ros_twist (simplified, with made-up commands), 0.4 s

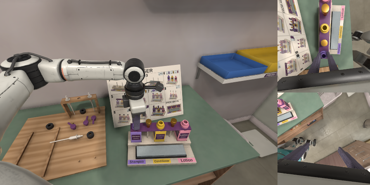R 295 -412 387, 0 0 -100, 0 -100 0, 128. L 436 192 147, 1 0 -100, -79 -62 -1, 27. Base. Head 26 38. Camera 145 37 576, 71 35 -61, 44 -90 0

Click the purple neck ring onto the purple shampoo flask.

right_twist: {linear: {x: 0.000, y: 0.000, z: 0.000}, angular: {x: 0.00, y: 0.00, z: 0.00}}
right_gripper: {position: 0.128}
left_twist: {linear: {x: 0.000, y: 0.001, z: -0.026}, angular: {x: 0.00, y: 0.00, z: 0.00}}
left_gripper: {position: 0.027}
cmd_vel: {linear: {x: 0.000, y: 0.000}, angular: {z: 0.000}}
head: {pan: 0.00, tilt: 0.00}
